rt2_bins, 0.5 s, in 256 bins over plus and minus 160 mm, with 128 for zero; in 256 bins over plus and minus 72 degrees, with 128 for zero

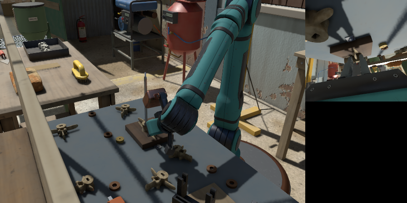R 471 108 59, 0 -75 -66, 100 0 0, 20. Camera 794 828 579, -36 -81 -46, -91 40 0

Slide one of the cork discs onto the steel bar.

0 180 126 165 126 128 145 143
